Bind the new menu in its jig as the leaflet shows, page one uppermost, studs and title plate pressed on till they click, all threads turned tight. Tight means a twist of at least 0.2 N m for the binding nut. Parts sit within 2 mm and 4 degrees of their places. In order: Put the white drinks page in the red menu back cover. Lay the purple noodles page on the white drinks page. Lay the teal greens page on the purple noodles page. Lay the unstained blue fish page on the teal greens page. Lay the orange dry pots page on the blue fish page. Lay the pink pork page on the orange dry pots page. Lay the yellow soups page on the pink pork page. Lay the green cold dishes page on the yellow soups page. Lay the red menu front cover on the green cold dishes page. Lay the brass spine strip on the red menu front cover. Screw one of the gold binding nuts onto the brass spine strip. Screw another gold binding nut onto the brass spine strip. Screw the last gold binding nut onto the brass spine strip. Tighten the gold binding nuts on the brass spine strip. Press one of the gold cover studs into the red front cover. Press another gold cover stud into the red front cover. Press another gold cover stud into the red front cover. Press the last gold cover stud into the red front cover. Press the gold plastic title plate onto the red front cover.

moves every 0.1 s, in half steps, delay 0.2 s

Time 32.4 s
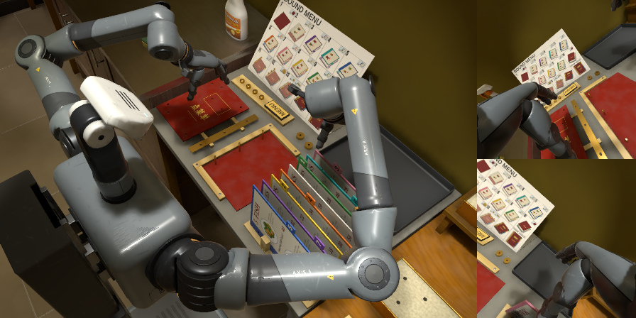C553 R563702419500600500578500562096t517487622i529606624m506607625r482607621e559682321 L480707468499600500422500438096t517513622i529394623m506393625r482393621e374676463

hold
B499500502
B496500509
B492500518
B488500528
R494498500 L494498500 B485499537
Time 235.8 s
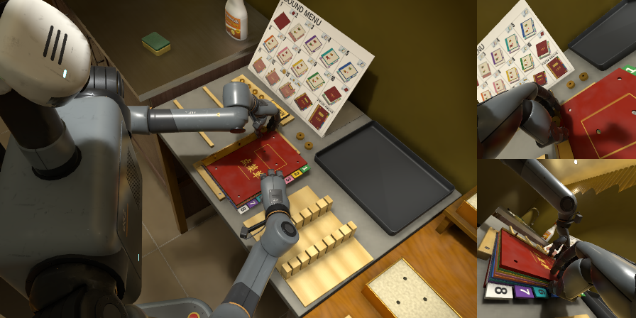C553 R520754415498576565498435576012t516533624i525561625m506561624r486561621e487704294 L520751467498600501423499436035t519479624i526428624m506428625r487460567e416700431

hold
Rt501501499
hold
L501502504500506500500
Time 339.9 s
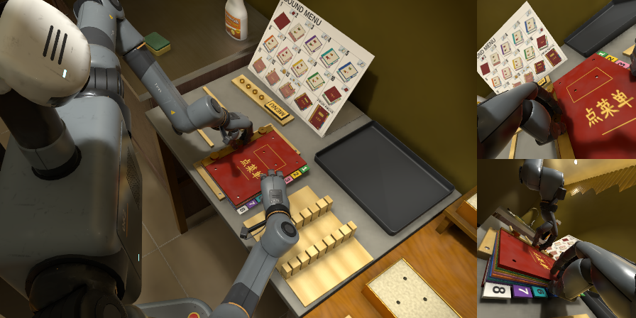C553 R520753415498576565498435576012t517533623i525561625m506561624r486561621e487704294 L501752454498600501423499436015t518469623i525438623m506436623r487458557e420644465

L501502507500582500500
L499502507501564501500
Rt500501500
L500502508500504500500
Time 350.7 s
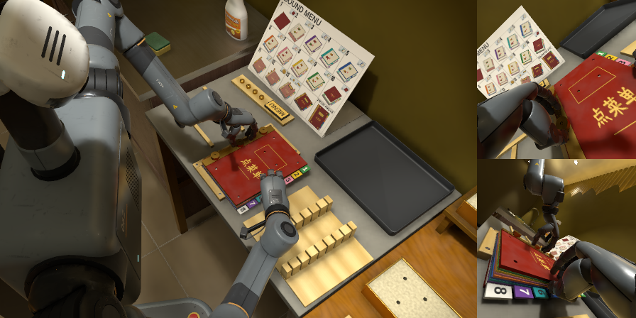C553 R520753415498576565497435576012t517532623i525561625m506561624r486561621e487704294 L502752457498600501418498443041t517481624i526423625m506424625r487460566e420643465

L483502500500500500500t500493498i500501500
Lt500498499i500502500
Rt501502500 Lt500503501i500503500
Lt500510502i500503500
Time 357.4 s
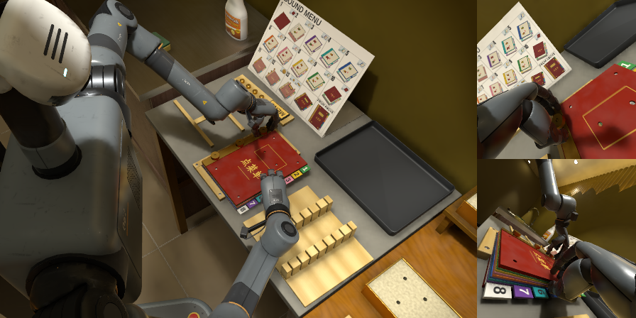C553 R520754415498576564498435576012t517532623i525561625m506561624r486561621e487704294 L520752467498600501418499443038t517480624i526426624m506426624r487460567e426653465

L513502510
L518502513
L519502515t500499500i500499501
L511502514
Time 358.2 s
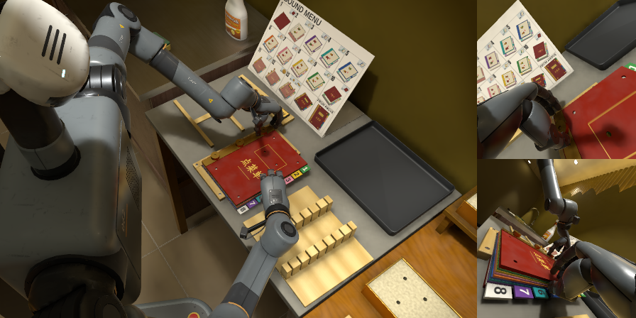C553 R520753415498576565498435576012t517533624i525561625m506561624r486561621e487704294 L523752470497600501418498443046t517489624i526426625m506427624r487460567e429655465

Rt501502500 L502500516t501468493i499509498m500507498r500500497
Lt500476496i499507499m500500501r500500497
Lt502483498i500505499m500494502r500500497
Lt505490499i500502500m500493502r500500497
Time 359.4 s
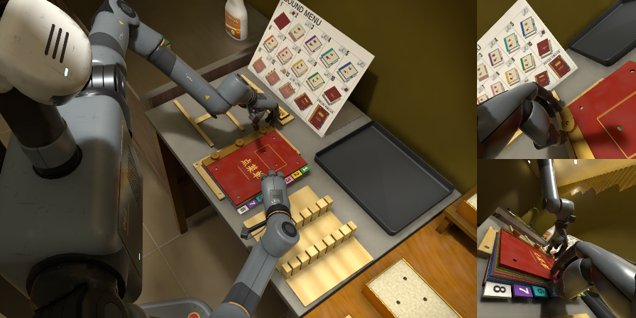C553 R520754415498576564498436576011t518533624i525561625m506561624r486561621e487704294 L520752474498600501417499444034t513482624i526429624m506433623r487460560e428652465

R499500501 L493500485t503500500i500496500r500500505
L493500468m500497501r500500504
L498500467
L505502474500498500500
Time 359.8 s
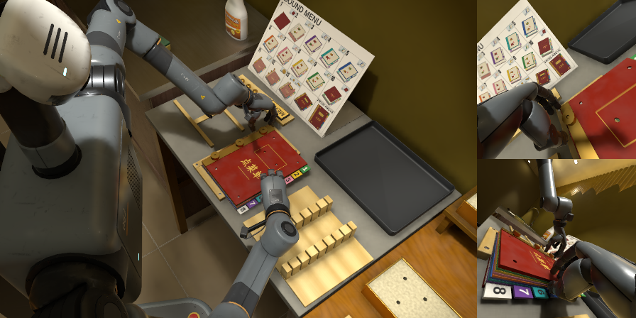C553 R520754415498576564498436576012t517532623i525561625m506561624r486561621e486704294 L518752472498600501418499443044t516484623i526422624m506425624r487460565e426650465

L510504484500488500500
L511506491499482501500
Rt501502500 L507506496499486501500
Lt501500500i500500501
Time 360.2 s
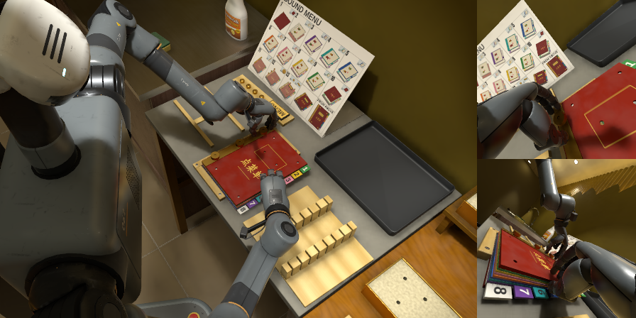C553 R520753415498576564498436576012t517532623i525561625m506561624r486561621e486704294 L519752468498600501421499439043t516483623i526424624m506424624r487460566e426653465

Li500499501
L500506500
R501500501 Lt501497500i500502500m500502500r500500501
Lt500492500i499507500m500508500
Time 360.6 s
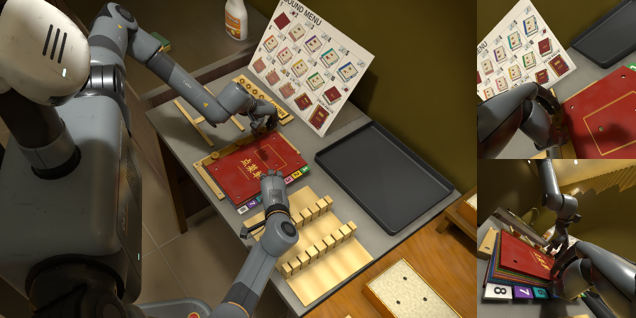C553 R520753415498576565498435576012t517532624i525561625m506561624r486561621e486704294 L520752467498600501424499435042t516483623i526425625m506424624r487460566e427655464

Rt501503500 Lt500488500i499511500m500511500
Lt500489500i499512500m500511500
Li499508500m500504500
Lt501503500i499506500m500504500
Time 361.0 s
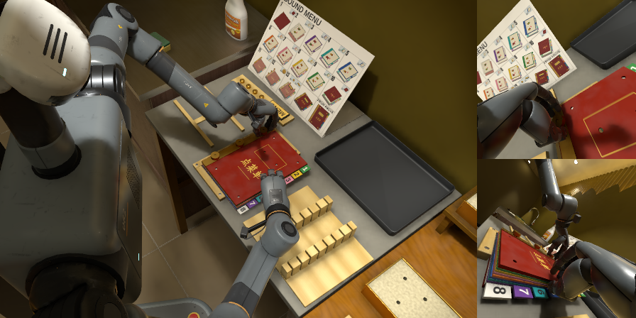C553 R520753415498576565498435576012t517533624i525561625m506561624r486561621e487704294 L520752467499600501424500435026t516475624i525431625m506433624r487460567e427655464

R499502504t501502499 L499508504t501494499i500503499m500503499r500500499
Lt502478493i499510496m500510496r500500497
L496508501t504463485i499516494m500515493
Lt505461482i499518493m500517492r500500497
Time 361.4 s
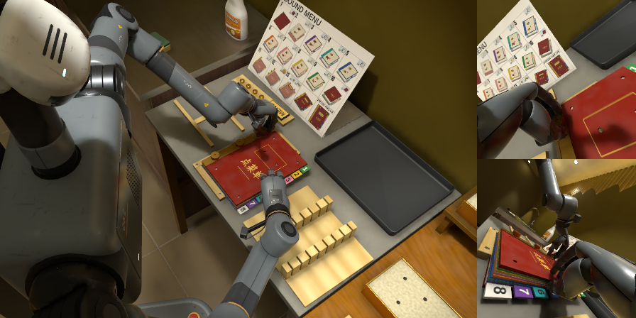C553 R520753415498576565498435576012t517533624i525561625m506561624r486561621e486704294 L520752467498600501424499436020t516474624i525438625m506437624r487460566e427655464

R500500503 Li498519493m500519491r500500497
Lr500500497
Lr500500497
Lt504464483r500500497
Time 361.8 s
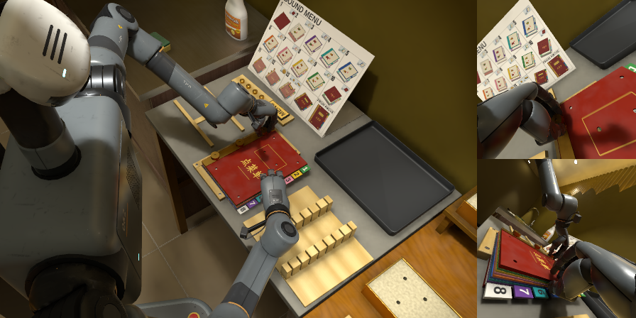C553 R520753415498576565498435576012t517533623i525561625m506561624r486561621e486704294 L520752467498600501424499436016t517470623i525439624m506437624r487460562e427655464

Lt504466485i499517494m500518492
Lt503467486i499516494m500517492r500499498
Lt503469487r500499498
Lt503470488i499514495m500516493
Lt502471488m500515493r500499499
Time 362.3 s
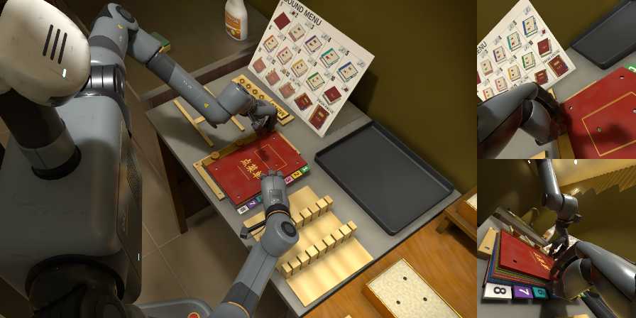C553 R520753415498576565498435576012t517533623i525561625m506561624r486561621e486704294 L520752467498600501424499435016t517470623i525439624m506437624r487459558e427655464

Lt502472489i499513495
Lr500499499
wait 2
L496506504500538500500
L496506504500570500500t502471488i499514495m500516493
L496506504500554500500
Lt502470488
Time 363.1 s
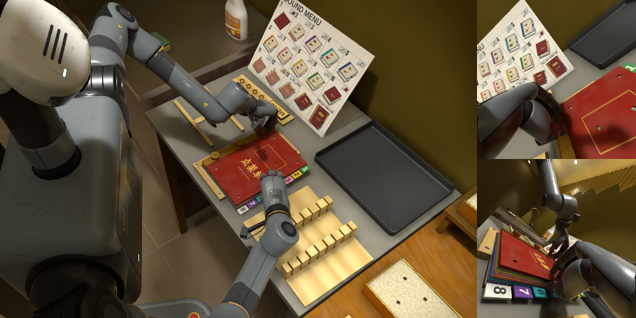C553 R520753415498576565498435576012t517533623i525561625m506561624r486561621e487704294 L520752467498600501417499444016t517471623i525439624m506437624r486458556e426653465

hold
L497506506
hold
hold
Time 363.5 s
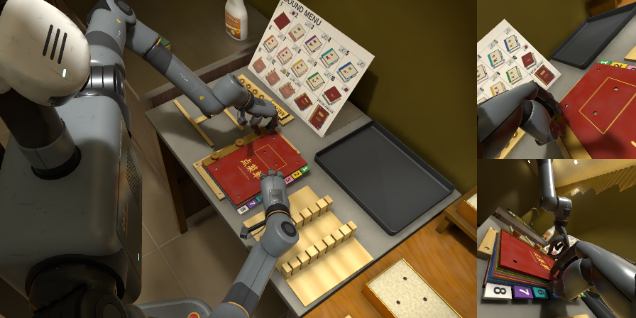C553 R520753415498576565498435576012t517532623i525561625m506561624r486561621e487704294 L520752466499600501406499465016t517470623i525439624m506437624r486458556e426650465

L499506504501540501500
L499506504501572501500
L497506506500554500500
R501502501 L500506506499522499500t500470488
hold
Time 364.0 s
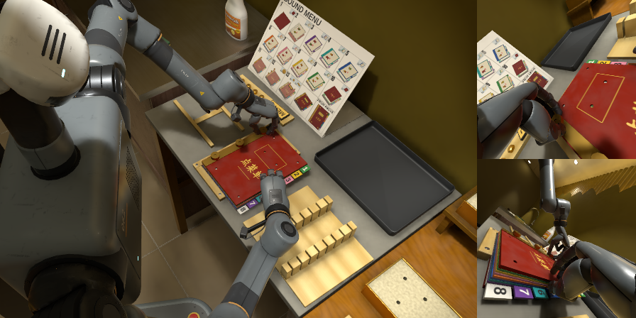C553 R520753415498576565497435576012t517532623i525561625m506561624r486561621e487704294 L519752466498600502400498490016t517470623i525439624m506437624r486458556e429646466

Rt502502500
L500506506
hold
L500506506501506501500t500471489
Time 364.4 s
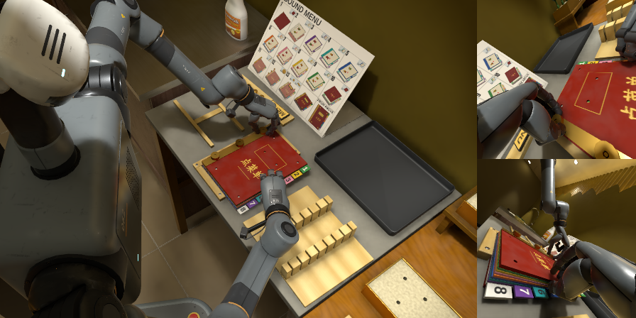C553 R520753415498576565497435576012t517533624i525561625m506561624r486561621e487704294 L519752466499600501400499500016t517471623i525439624m506437624r486458556e430645466

L501506504501532501500
L501506504501560499500e545484502
L500504506500556497500
L499506507500530500500t499471488i499511496m500514493
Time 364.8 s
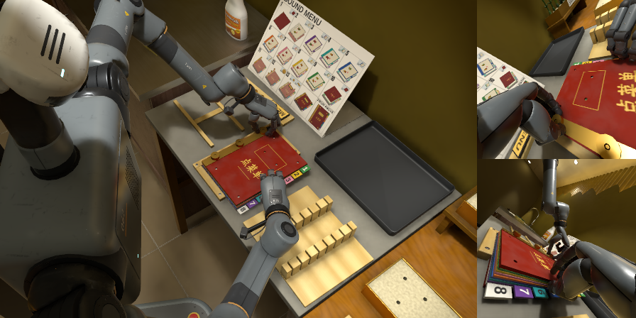C553 R520753415498576565497435576012t517533624i525561625m506561624r486561621e487704294 L519752466498600502400498509016t517471623i525439624m506437624r486458556e433643466

Rt501502500
hold
L503506506500500500500
R499500504t501501499 L501504507t499470488i499513495m500516492
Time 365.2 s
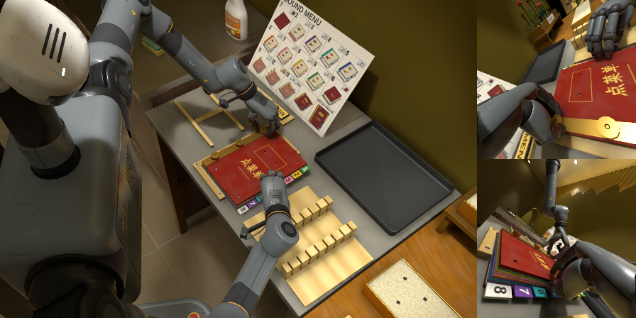C553 R520753415498576565498435576012t517533624i525561625m506561624r486561621e486703294 L519752466499600502406498534016t517471623i525439624m506438624r486458556e437641466

hold
R500502503t501501499 Lt499469487i499514495
L501504507501522499500
Rt501502500 L501504507501560499500
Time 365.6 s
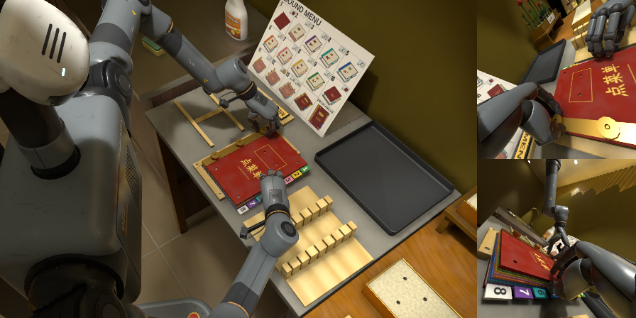C553 R520753415498576565498435576012t517532623i525561625m506561624r486561621e486703294 L519752466499600501406498533016t517471623i525439624m506438624r486458556e437641466

L501504507500564500500
L501504507500536500500
hold
hold
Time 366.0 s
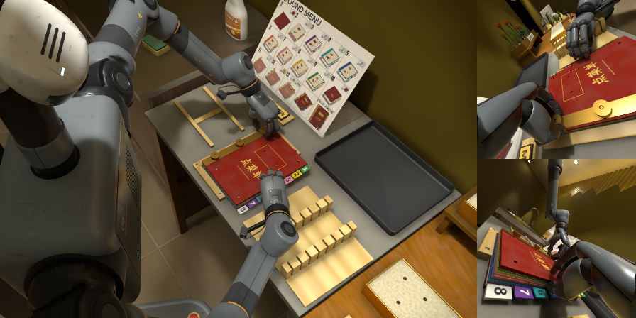C553 R520753415498576565498435576012t517532624i525561625m506561624r486561621e486703294 L518752467499600501422499562016t516471623i525439624m506438624r486458556e441644466

L503502506500540500500
L503502506500572500500
L504502507501554501500
L506502506501522501500
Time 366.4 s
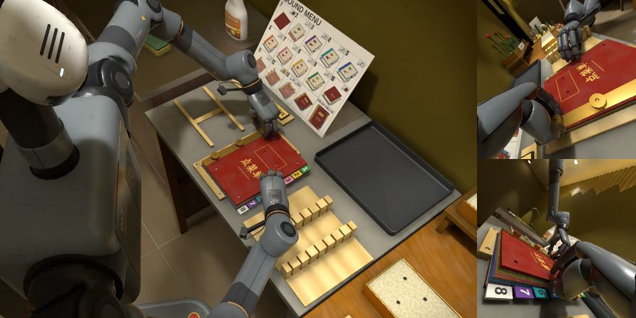C553 R520753415498576565497435576012t517532624i525561625m506561624r486561621e486703294 L518752467500600501436499577016t516471623i525439624m506438624r486458556e444646466

hold
hold
hold
Rt501503499 L506502503500540500500
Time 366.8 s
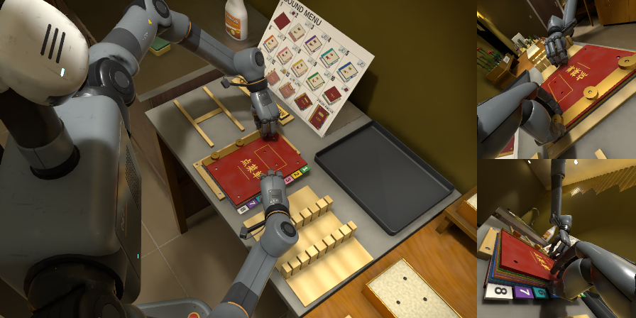C553 R520753415498576565497435576012t517532624i525561625m506561624r486561621e486703294 L518752467499600501449498586016t516471623i525439624m506437624r486458556e448649465

L504502504501572499500
L506502503500554500500
L504502501500522500500t497470488
hold
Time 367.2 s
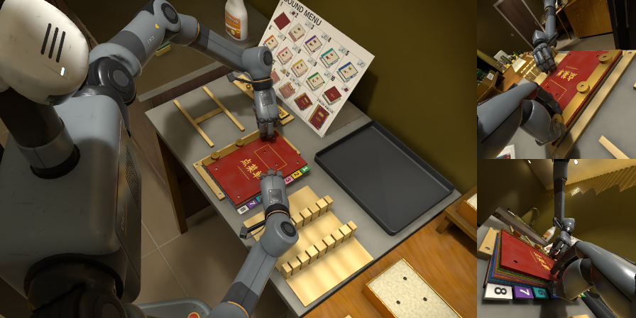C553 R520753415498576564498436576012t516533623i525561625m506561624r486561621e486703294 L518752467500600501477499597017t519471623i525437625m506438624r486458556e453652464

Lt494470488m500514493
R501500501
Rt502502500
R500500503 L501502501501510501500
L501502501500532500500t493471488
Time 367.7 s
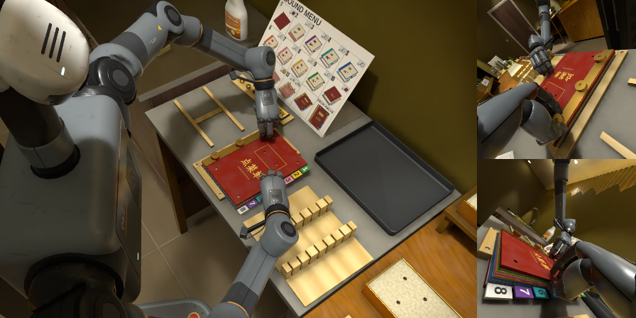C553 R520754415498576564498436576012t516533623i525561625m506561624r486561621e486703294 L518752467500600501480499598017t520471623i525436625m506439623r486458556e455653463

L501502501500552500500
L501502501501540501500i499519493m500513494
hold
L497502500501508501500t497469488i498524491
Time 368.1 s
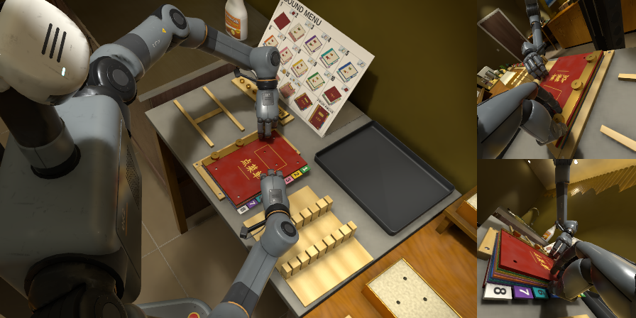C553 R520753415498576564498435576012t517532624i525561625m506561624r486561621e486703294 L519752468501600500498500600019t520471623i525433626m506439623r486458556e459655461

Lt507477492i498522492m500508497
Rt500502500 Lt514481494i499517494m500505499
Lt514484495i499515495m500505499
R497500503t499501500 L490500510t511486496i499513496m500504499
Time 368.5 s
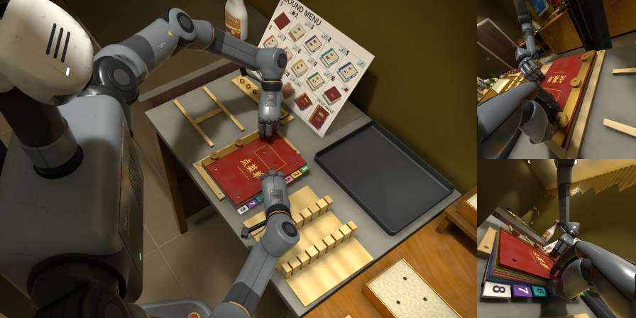C553 R520754415498576565498435576011t518533624i525561625m506561624r486561621e486703294 L520753467500600500506500600000t504460619i525440624m506447620r486458556e462656460

Lt509493499i499507498m500498501r500500502
L487502510t511508503i500496500m500488503r500501505
Lt510518504i501488500m500482503r500500507
Rt500501499 Lt510519504i501487500m500484502r500501505
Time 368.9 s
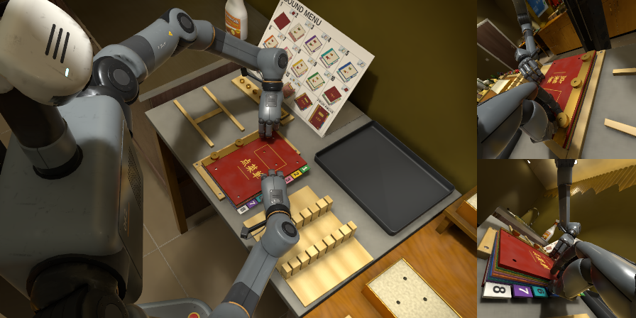C553 R520754415498576565498435576011t517533624i525561625m506561624r486561621e486703294 L520752467500600500507500600000t505460620i525440625m506447622r486458557e462656460

R499500501 L492502503t510515502r500501505
L499500501500500500500t507510500i500497499r500502504
R500500500 L503500500t502502500r500501503
L504498499t499498500
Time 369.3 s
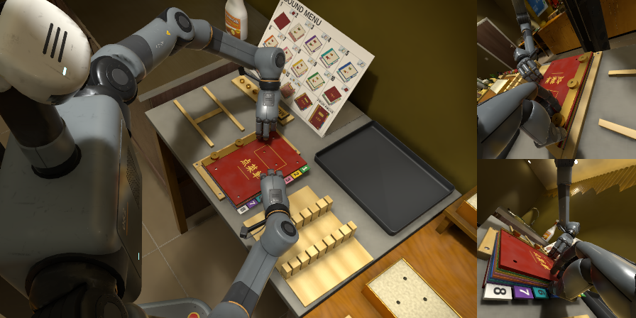C553 R520754416498576564497436576012t516532623i525561625m506561624r486561621e486703294 L518753468500600501506499600035t516479624i526427625m506428625r487459564e461656461

R500500500 L501484499t498496500
L500472500500494500500
L500480500500466500500i500500501
Rt501501500 L500494500500438500500
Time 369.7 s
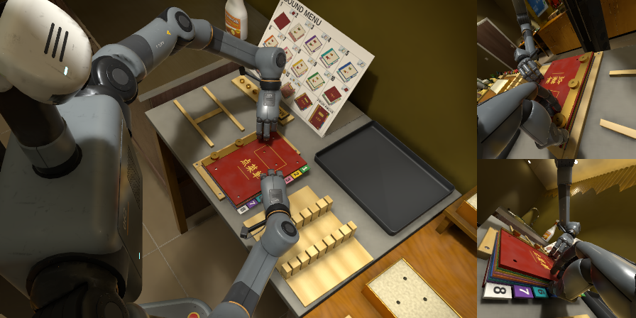C553 R520754415498576564497436576012t516532623i525561625m506561624r486561621e486703294 L519752468500600501507499600038t518481624i526427624m506427625r487460567e461655461

L499500501500424500500
L499502501500418500500
L499502501499418499500
Rt501501500 L500500500499418499500
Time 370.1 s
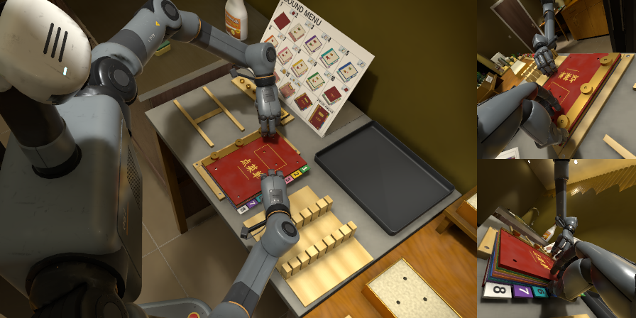C553 R520754415498576564498435576012t517533623i525561625m506561624r486561621e486703294 L519749468499600502469498595036t517480624i526427625m506427625r487460567e452649464

R499500501 L500500500500418500500
L497502500500424500500
L496502501500452500500
L497504500
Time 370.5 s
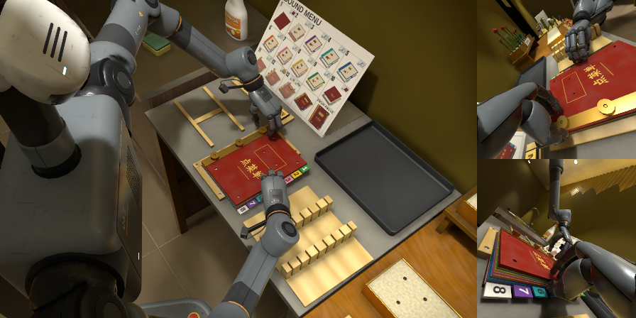C553 R520754415498576565498435576012t517533623i525561625m506561624r486561621e486703294 L519749467499600502420498560036t517480624i526427625m506427625r487460567e441642466

L500516500
L500526500
L500520500
hold
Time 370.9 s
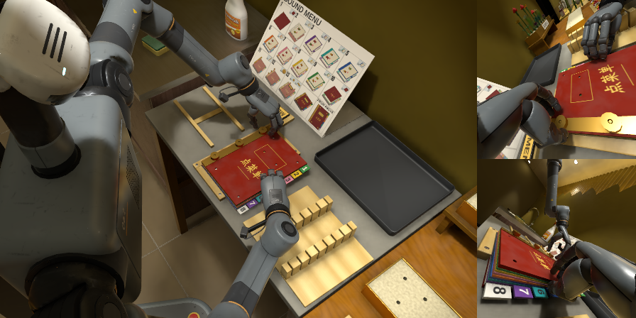C553 R520754415498576565498435576012t517532623i525561625m506561624r486561621e486703294 L519751467498600501409498542036t517480624i526427625m506427625r487460567e438641466

Rt500502500
hold
Lt500497500i500504500m500503500
Lt500492500i499509500m500509500
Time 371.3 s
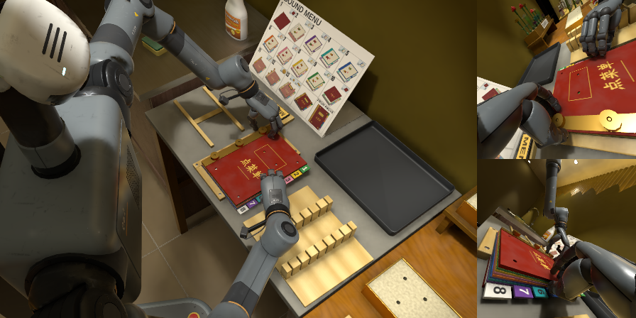C553 R520754415498576564498435576012t517532623i525561625m506561624r486561621e486703294 L519753467499600501409498542036t517480624i526427625m506427625r487460567e438643466

Lt500488500i499512500m500512500
Rt501501500 Lt500497499i500503499m500501499
Lt501484495i500505497m500507496r500500498
L499504501t503470488i499510495m500514492r500500497
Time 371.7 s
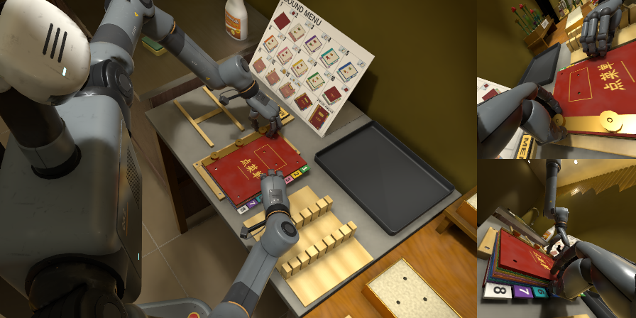C553 R520754415498576565498435576012t516533624i525561625m506561624r486561621e486703294 L519753467499600501409498542026t517476624i525435625m506432626r487460567e438643466

Lt505463484i499515494m500520491r500500497
Lm500521491r500500497
Lt505464484i499514495m500524490r500500497
Lr500500497
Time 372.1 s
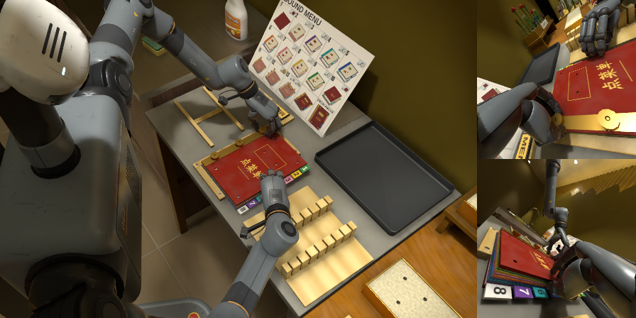C553 R520753415498576564498435576012t516532624i525561625m506561624r486561621e486703294 L519753467499600501409498542021t516472623i525439623m506430624r487460564e438643466

Lr500500497
hold
Lr500499497
Rt502501499
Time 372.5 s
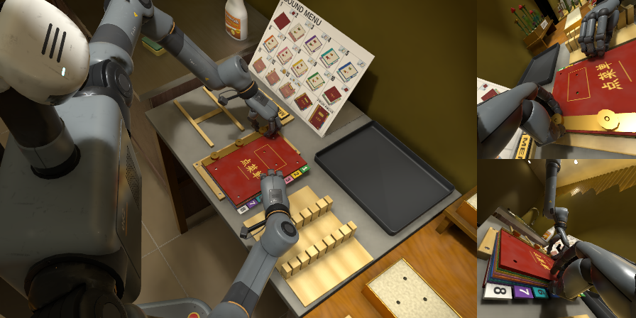C553 R520753415498576565497435576012t516532624i525561625m506561624r486561621e486703294 L519753467499600501409499542020t516472623i525440623m506431625r487460560e438643466

hold
Lt507464484r500499499
Rt501502500
R500500500
hold
L503502503500500500500
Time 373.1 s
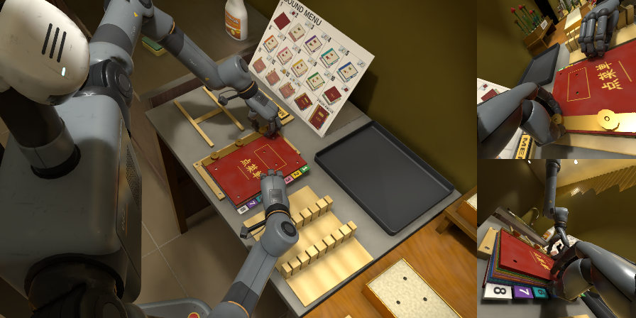C553 R520753415498576565498435576012t517532623i525561625m506561624r486561621e486703294 L519753467499600501410499543020t516472623i525440623m506431625r487458557e438643466

L503502503500516500500
L503502503501532501500e528502500
L503500503501524501500
Lt505464484m500519491r500499499
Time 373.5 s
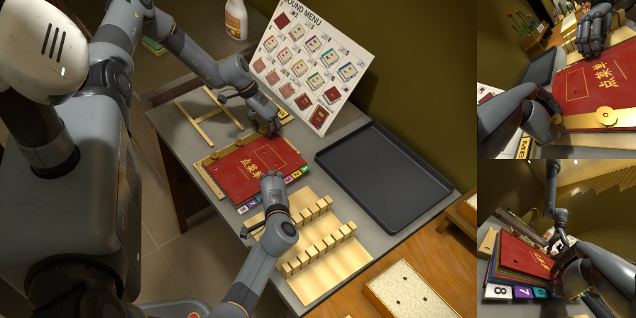C553 R520753415498576565498435576012t517532624i525561625m506561624r486561621e486703294 L518753467499600501414499550019t517472623i525440623m506433624r487458557e439644466

hold
L503500503501500501500
hold
hold
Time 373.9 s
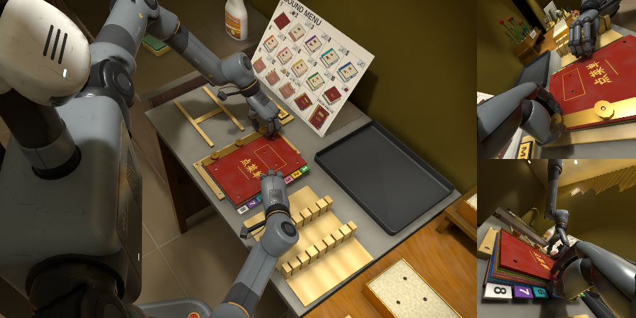C553 R520753415498576565497435576012t517533624i525561625m506561624r486561621e487704294 L518753467499600501418499557018t518471623i525439623m506434624r486457556e441643466

L504500501500518500500
L504500501500534500500
L506500503500526500500
hold
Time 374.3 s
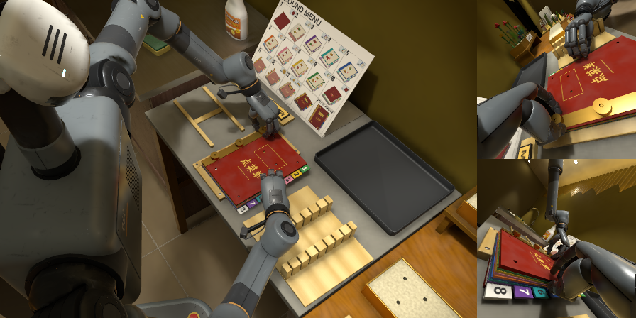C553 R520753415498576565497435576012t517532624i525561625m506561624r486561621e487704294 L518753467499600501424498564017t519471623i525439623m506435624r486457556e442644466

Lt501465484i499516494m500515493
L506500500
hold
hold
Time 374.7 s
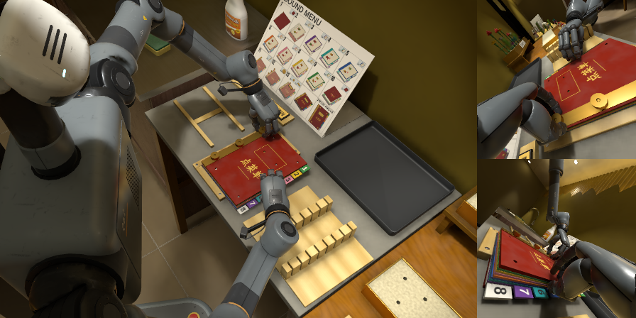C553 R520753415498576565497435576012t517532624i525561625m506561624r486561621e487704294 L518753467499600501429498570016t520470623i525438623m506436623r486457556e444645466

L507500501501516499500
L507500501501530499500
L507500501500522500500t500466484
hold
hold
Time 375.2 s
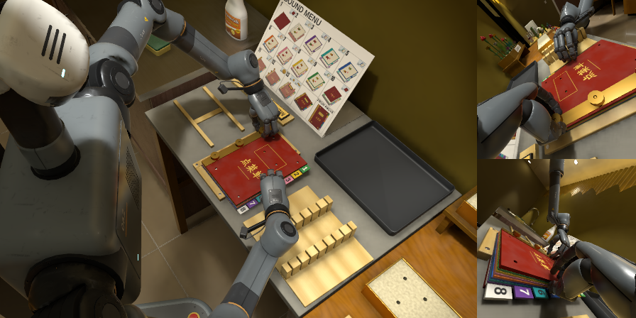C553 R520753415498576565497435576012t517532624i525561625m506561624r486561621e487704294 L518753467499600501436498577015t520469622i525439623m506437623r486457556e446647466

L508498500501518499500
Rt502502499 L507498499500530500500t498468485
L507500499500522500500
hold
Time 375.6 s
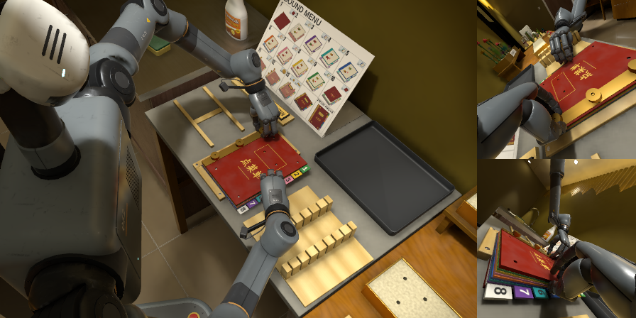C553 R520753415498576564497435576012t517532624i525561625m506561624r486561621e487704294 L518753467499600501443498582014t520469622i525439623m506437623r486457556e447648465

L506498500
hold
Lt496468485
hold
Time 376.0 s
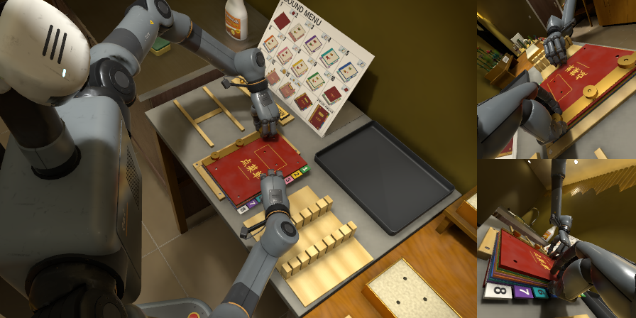C553 R520753415498576564498435576012t517532623i525561625m506561624r486561621e487704294 L518753467499600501450498586014t521469622i525440623m506437623r486457556e449649465

Lt495475490i499511496m500511495
L506500500500504500500t498491498i500504499m500504499
Rt501503500 Lt500501500i500499500m500499500
Lt500501500i500499500
L504496501t499501499i500498500m500498500
L504480501t499501499i500498500m500498500
